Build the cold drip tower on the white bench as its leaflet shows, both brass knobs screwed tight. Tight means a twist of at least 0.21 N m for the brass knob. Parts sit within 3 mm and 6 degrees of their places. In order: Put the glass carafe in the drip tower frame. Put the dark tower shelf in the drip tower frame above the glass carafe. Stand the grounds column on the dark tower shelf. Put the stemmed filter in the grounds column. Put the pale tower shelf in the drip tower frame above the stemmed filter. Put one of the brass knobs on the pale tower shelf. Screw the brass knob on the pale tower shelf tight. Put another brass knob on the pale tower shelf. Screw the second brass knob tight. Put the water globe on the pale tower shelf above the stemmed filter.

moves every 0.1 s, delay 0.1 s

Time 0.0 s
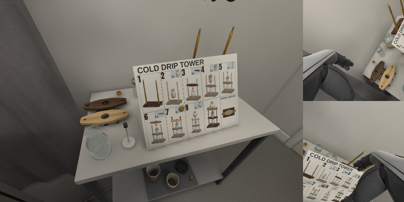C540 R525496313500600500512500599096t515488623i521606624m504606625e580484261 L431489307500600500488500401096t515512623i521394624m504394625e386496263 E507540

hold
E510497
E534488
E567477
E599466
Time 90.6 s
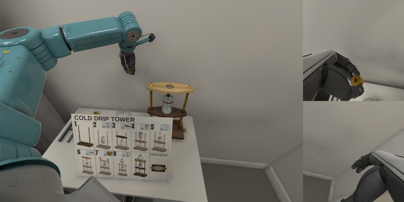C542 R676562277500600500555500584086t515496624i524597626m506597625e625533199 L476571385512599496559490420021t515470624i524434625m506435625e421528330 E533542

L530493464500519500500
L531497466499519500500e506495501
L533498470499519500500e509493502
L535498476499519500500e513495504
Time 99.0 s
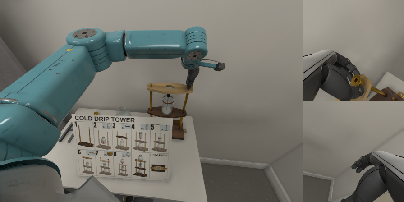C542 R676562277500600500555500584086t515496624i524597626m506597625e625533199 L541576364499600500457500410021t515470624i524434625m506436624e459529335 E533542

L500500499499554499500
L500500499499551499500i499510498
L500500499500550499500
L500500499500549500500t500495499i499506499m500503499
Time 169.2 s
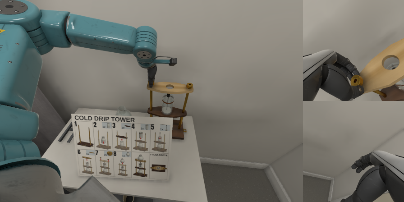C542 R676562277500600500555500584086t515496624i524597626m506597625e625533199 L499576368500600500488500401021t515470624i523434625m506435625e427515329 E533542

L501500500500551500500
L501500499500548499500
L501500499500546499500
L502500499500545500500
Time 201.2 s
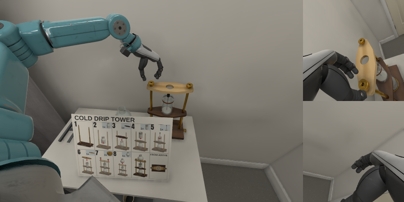C542 R676562277500600500555500584086t515496624i524597626m506597625e625533199 L498567368500600500407500464041t515481624i524426625m506426625e413524326 E533542

L483469501500513500500t500508500i500492500m500491500
L477490502500517500500
L475511503500519500500
L475523502500520501500
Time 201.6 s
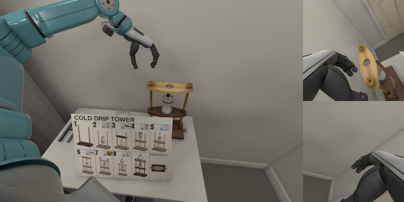C542 R676562277500600500555500584086t515496624i524597626m506597625e625533199 L491556368501600500401501483055t515488625i524418625m506418625e412521324 E533542

L475530502500520501500
L475532502500520500500
L475533502500519500500
L475533502500519500500
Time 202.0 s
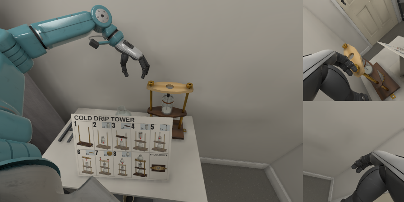C542 R676562277500600500555500584086t515496624i524597626m506597625e625533199 L479570369500600500401500516057t515489624i524418625m506417625e408529324 E533542

L475533502500520500500e501508502
L475533502500520501500e504506503
L475532502500520501500
L475534501500519500500
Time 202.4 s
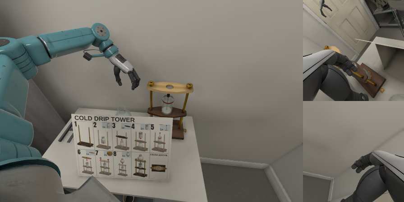C542 R676562277500600500555500584086t515496624i524597626m506597625e625533199 L470583370500600500408500540057t515489624i524418625m506417625e409532325 E533542

L476537502500519500500
L478541502500518501500
L484544501500514501500
L490542500501508500500
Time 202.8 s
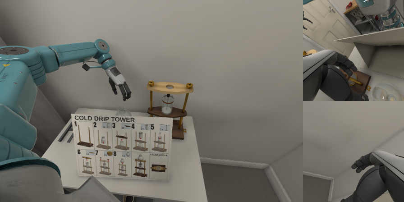C542 R676562277500600500555500584086t515496624i524597626m506597625e625533199 L460599371500600499422500562057t515489624i524418625m506417625e412537327 E533542

L494534500501504500500e507509504
L497523500
L500510501
hold
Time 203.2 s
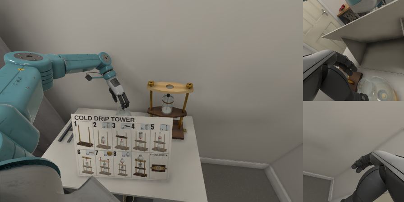C542 R676562277500600500555500584086t515496624i524597626m506597625e625533199 L458612370500600500426500567057t515489624i524418625m506417625e415542329 E533542

hold
L501509500t500498500i500501500m500501500
L501517501t500496500
L501521501t500492499i500503500m500503499
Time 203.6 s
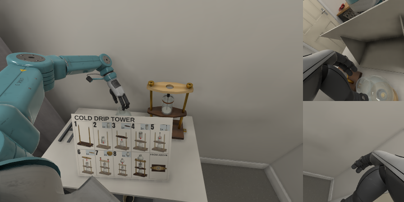C542 R676562277500600500555500584086t515496624i524597626m506597625e625533199 L458614371500600500425500566056t515488624i524418625m506417625e416543329 E533542

L501519500t500497500i500504500m500505500
L500517500t500493500i500509500m500510500
L500513500t500497500i500511500m500511500
L500508500t500497500i500505500m500505500
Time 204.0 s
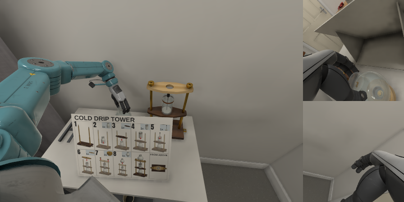C542 R676562277500600500555500584086t515496624i524597626m506597625e625533199 L458622371500600500425500566042t516482624i524425625m506425625e419547330 E533542

Lt500501500i500499500m501500500
Lt500491499i500502499m500502499
Lt501482497i499507499m500507498
Lt501476494i499512498m500511497
hold
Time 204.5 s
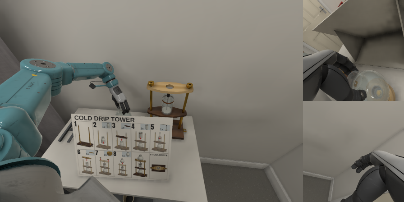C542 R676562277500600500555500584086t515496624i524597626m506597625e625533199 L458623371500600500425500566038t516480624i524427625m506427625e419548330 E533542

Lt502477494i499513497m500512496
Li498513497
hold
L500492500
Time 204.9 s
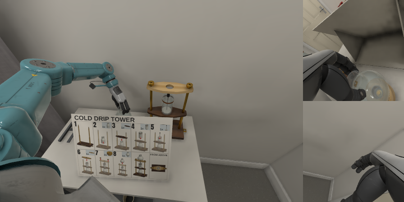C542 R676562277500600500555500584086t515496624i524597626m506597625e625533199 L458623371500600500425500566036t515479624i524428625m507428625e419548330 E533542

L500478500
L500461500
L501449500e488477495
L500444500e491475497
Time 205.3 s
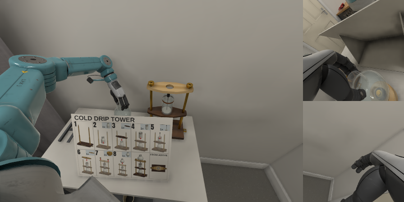C542 R676562277500600500555500584086t515496624i524597626m506597625e625533199 L458612371500600500425500567036t515479624i524428625m507428625e416544329 E533542

L500443500
L500443499
L501443499
L505444497500499500500t502478494i499512497m499511497
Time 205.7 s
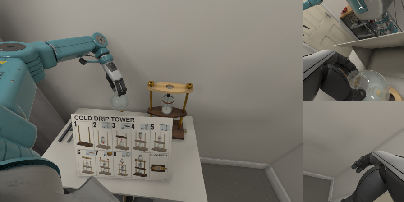C542 R676562277500600500555500584086t515496624i524597626m506597625e625533199 L458588371500600500425500566036t515479624i524428625m507428625e412535327 E533542

L510446493500498500500
L516449486499496500500e498483496
L522453480499494500500e496482494
L528460475500493500500
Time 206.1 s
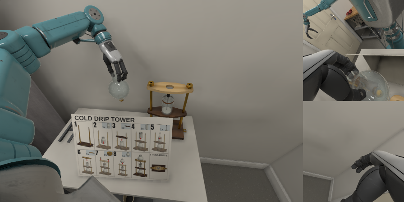C542 R676562277500600500555500584086t515496624i524597626m506597625e625533199 L463567367500600500422500563036t515479624i525428625m506428625e411529326 E533542

L534467471500492500500
L539470472499490500500
L541472475499489499500
L544472482500489499500
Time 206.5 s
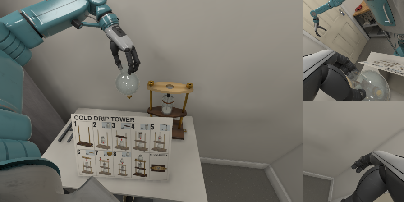C542 R676562277500600500555500584086t515496624i524597626m506597625e625533199 L480550354500600500414499551036t515479624i525428625m506428625e411522324 E533542

L547472492500489499500e522481506
L548472502500488499500e531477508
L547473512500489500500t502479495i498511498e538476507
L545475520500489500500
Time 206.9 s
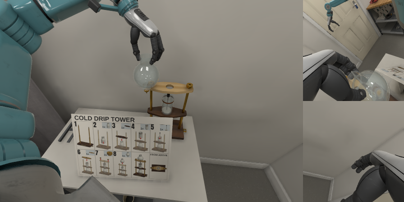C542 R676562277500600500555500584086t515496624i524597626m506597625e625533199 L497541353500600500407500538036t515479624i525428625m506428625e419516327 E533542

L545477524500489499500
L541488524500491499500
L535505521500492500500m500510497
L524519516501494500500t502480495
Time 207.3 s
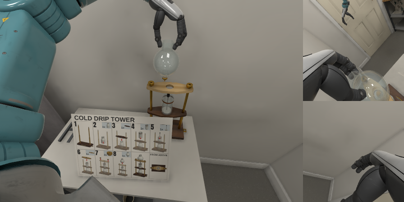C542 R676562277500600500555500584086t515496624i524597626m506597625e625533199 L515534362500600499403500524036t516479624i524428625m506428625e439509330 E533542

L511523509e504507503
L502517503e496506502
L500507501e496503500
L500502500e499500500
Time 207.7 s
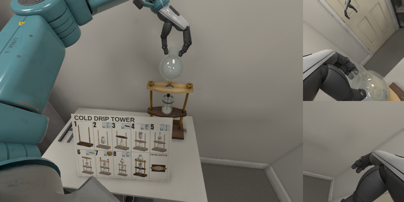C542 R676562277500600500555500584086t515496624i524597626m506597625e625533199 L520541366500600500402500521036t516479624i524428625m506428625e444511331 E533542

L500500500
hold
hold
hold
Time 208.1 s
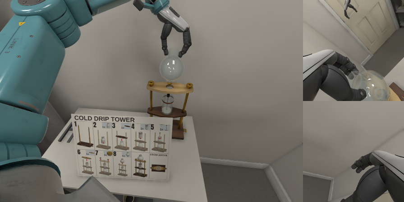C542 R676562277500600500555500584086t515496624i524597626m506597625e625533199 L520542366500600500402500521036t516479624i524428625m506428625e444511331 E533542

L500500500
L500503500
L500505500
L500505500
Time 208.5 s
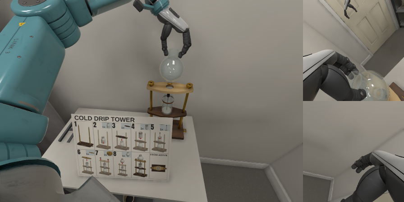C542 R676562277500600500555500584086t515496624i524597626m506597625e625533199 L520543366500600500402500521036t516479624i524428625m506428625e443512331 E533542

L500505500
L500505500
L500505500
L500504500
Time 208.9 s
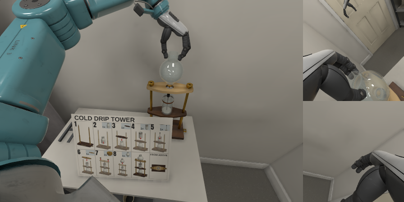C542 R676562277500600500555500584086t515496624i524597626m506597625e625533199 L520545366500600500402500521036t516479624i524428625m506428625e443513332 E533542

L500504500
L500505499
L500506499
L500505500
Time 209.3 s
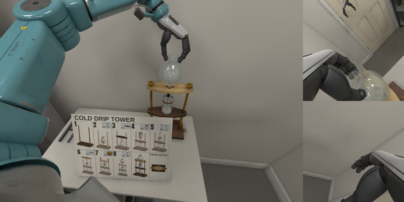C542 R676562277500600500555500584086t515496624i524597626m506597625e625533199 L520548366500600500402500521036t516479624i524428625m506428625e442514332 E533542

L500505500
L500504500
L500504500
L500505500
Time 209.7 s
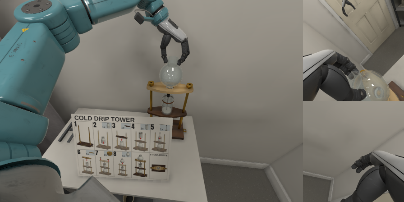C542 R676562277500600500555500584086t515496624i524597626m506597625e625533199 L520550366500600500402500521036t516479624i524428625m506428625e441515332 E533542

L500506499
L500505499
L500504500
L500505500
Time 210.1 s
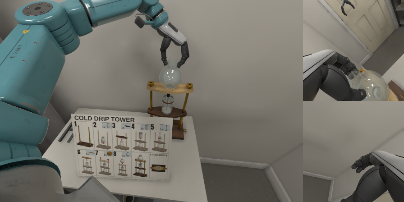C542 R676562277500600500555500584086t515496624i524597626m506597625e625533199 L520552366500600500402500521036t516479624i524428625m506428625e441516333 E533542

L500504500
hold
hold
L500499500
Lt501480495
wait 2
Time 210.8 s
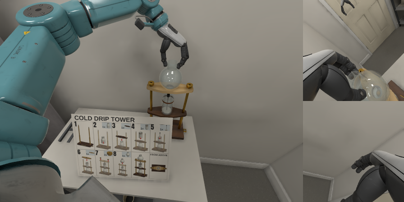C542 R676562277500600500555500584086t515496624i524597626m506597625e625533199 L520553366500600500402500521039t516481624i524428626m506428625e441517333 E533542

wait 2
Lt500490498i499506499m500505499
Lt501500500i500501500m500501500
Lt500501500i500499500m500499500
Lt500501500i500498500m500498500
Lt500501500i500497500m500497500
Lt500502500i500497500m500497500
Lt500507500i500493500m500493500
Lt500506500
hold
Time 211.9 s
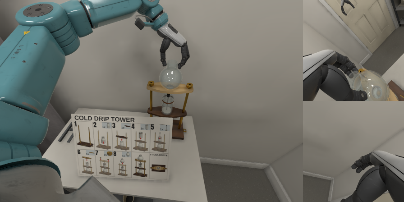C542 R676562277500600500555500584086t515496624i524597626m506597625e625533199 L520553366500600500402500521046t516484624i524423626m506423625e441517333 E533542

Lt499501500m501498500
L500496500
L500483500
L498470498
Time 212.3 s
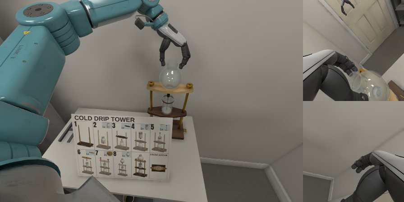C542 R676562277500600500555500584086t515496624i524597626m506597625e625533199 L520553366500600500402500521054t515488624i524419626m506419625e441517333 E533542

L491463492
L482465485
L471481476e465492491
L463497469e452500489
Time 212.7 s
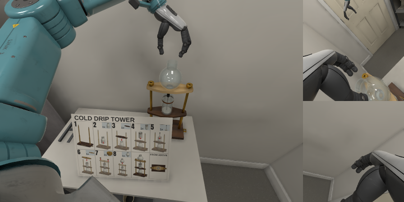C542 R676562277500600500555500584086t515496624i524597626m506597625e625533199 L516539363500600500402500521054t515488624i524419626m507419625e439512331 E533542

L460505466e448508487
L461507467e452512486
L464507469
L469507473
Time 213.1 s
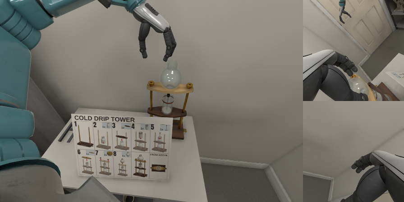C542 R676562277500600500555500584086t515496624i524597626m506597625e625533199 L501539349500600501402500520054t515488624i524419626m507419625e418514325 E533542

L477505480
L484503487
L492501493
hold
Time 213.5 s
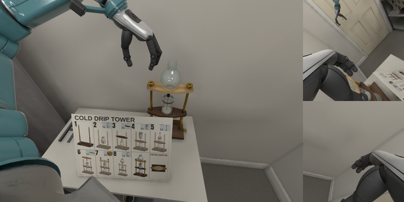C542 R676562277500600500555500584086t515496624i524597626m506597625e625533199 L490541340500600501402500520054t515488624i524419626m507419625e407519321 E533542

hold
hold
hold
hold
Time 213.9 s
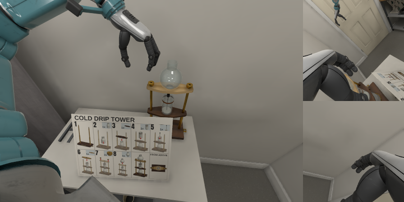C542 R676562277500600500555500584086t515496624i524597626m506597625e625533199 L490541340500600500402500521054t515488624i524419626m507419625e407519321 E533542

hold
hold
hold
hold
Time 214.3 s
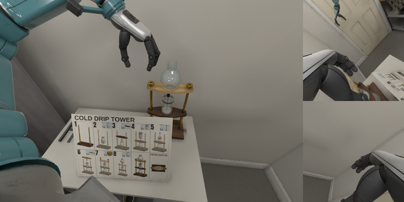C542 R676562277500600500555500584086t515496624i524597626m506597625e625533199 L490541340500600500402500521054t515488624i524419626m507419625e407519321 E533542

hold
hold
hold
hold
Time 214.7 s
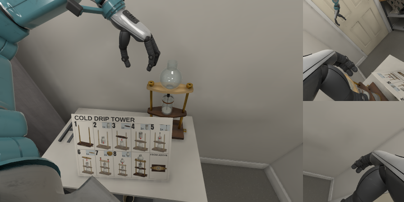C542 R676562277500600500555500584086t515496624i524597626m506597625e625533199 L490541340500600500402500521054t515488624i524419626m507419625e407519321 E533542

done
